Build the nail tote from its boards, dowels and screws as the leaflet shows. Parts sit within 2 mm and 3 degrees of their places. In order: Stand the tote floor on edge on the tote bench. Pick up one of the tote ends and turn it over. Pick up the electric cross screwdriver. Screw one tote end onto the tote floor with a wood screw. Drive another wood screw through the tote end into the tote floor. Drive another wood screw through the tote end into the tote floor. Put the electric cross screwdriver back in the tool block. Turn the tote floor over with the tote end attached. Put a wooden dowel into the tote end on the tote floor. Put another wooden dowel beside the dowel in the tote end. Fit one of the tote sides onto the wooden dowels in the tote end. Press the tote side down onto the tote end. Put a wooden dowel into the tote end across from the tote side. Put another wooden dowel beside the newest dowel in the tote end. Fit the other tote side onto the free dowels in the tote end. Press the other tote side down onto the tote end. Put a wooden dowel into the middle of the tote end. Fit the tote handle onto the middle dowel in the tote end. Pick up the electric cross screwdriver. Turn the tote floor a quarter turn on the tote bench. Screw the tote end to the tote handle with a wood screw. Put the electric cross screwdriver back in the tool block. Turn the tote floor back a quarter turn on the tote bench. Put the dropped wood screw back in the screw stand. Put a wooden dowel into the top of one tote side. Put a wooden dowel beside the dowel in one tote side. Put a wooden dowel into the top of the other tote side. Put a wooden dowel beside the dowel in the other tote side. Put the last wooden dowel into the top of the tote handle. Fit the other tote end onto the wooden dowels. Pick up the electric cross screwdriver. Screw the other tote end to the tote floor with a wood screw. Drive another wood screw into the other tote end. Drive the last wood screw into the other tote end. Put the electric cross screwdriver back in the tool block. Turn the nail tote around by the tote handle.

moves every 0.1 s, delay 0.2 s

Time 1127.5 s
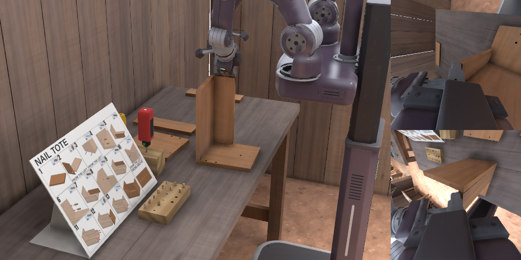C525 R516657698493576435507565576000e563560729 L529657698522575562473566430000e529546655

R502513499 L502510499
R500513500 L500511500
R498513501 L498511501
R498513501 L498511501
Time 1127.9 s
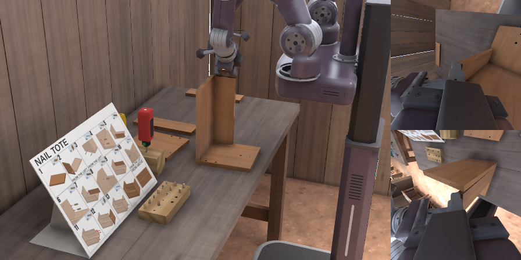C525 R516657698493576435507565576000e563560729 L529657698522575562473566430000e529546655

R501513500 L501511500
R504513499 L504511499
R505513498 L505511498
R505514498 L505511498
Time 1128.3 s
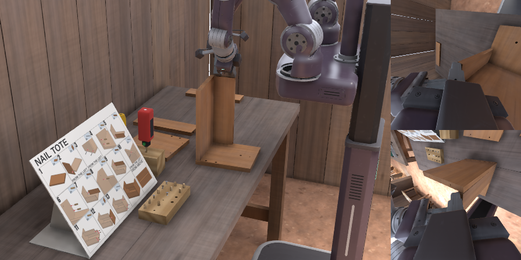C525 R516657698493576435507565576000e563560729 L529657698522575562473566430000e529546655

R502514499 L503512499
R500514500 L500512500
R498513501 L498511501
R498513501 L498511501
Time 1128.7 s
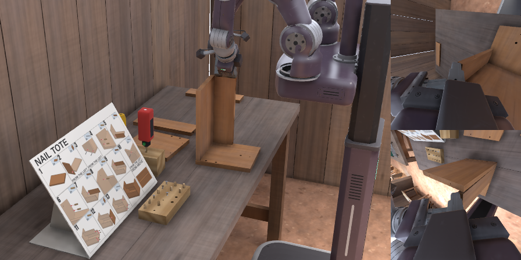C525 R516657698493576435507565576000e563560729 L529658698522575563473566430000e528546655

R501514500 L501511500
R504514499 L504512499
R505514498 L505512498
R505514498 L505511498
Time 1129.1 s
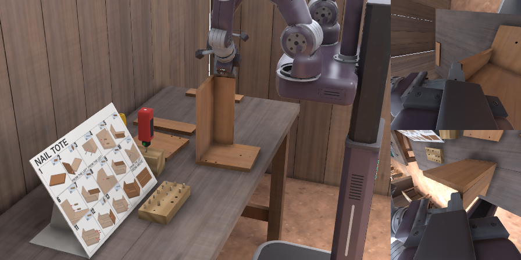C525 R516657698493576435507565576000e563560730 L529658698522575562473566430000e528547655

R502514499 L502512499
R500514500 L500512500
R498514501 L498512501
R498514501 L498511501
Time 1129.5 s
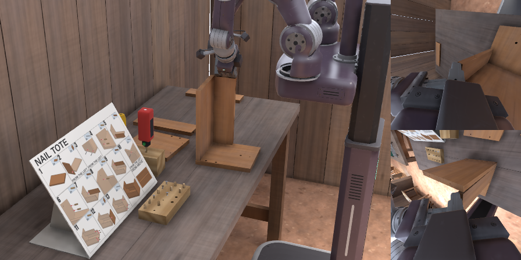C525 R516657698493576435507565576000e563560729 L529658698522575563473566430000e528547655

R501514500 L501512500
R504514499 L504512499
R505514498 L505512498
R505514498 L505512498
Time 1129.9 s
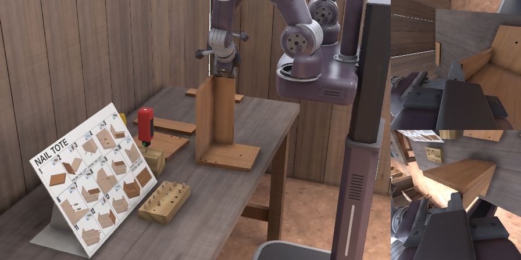C525 R516657698493576435507565576000e563560730 L529658698522575563473566430000e528547655

R503514499 L503512499
R501514500 L501512500
R499514501 L499511501
R498514501 L498512501
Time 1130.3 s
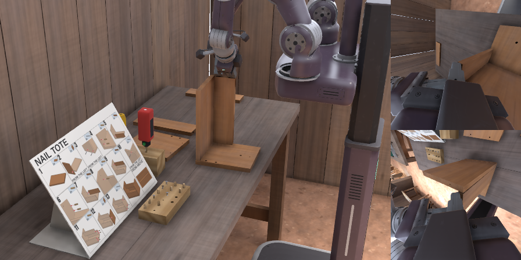C525 R516657698493576435507565576000e563560729 L529658698522575563473566430000e528547655

R500514500 L501512500
R504514498 L504512499
R506514498 L506512498
hold
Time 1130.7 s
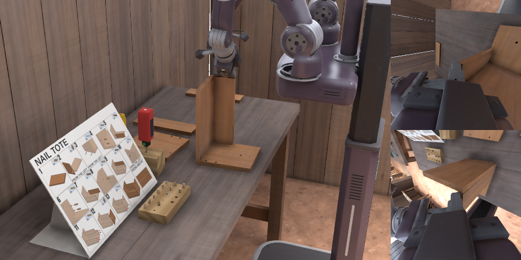C525 R516657698493576435507565576000e563560730 L529658698522575563473566430000e528547655

R504514499 L504512499
R502514500 L502512500
R500514500 L500512500
R498514501 L498512501
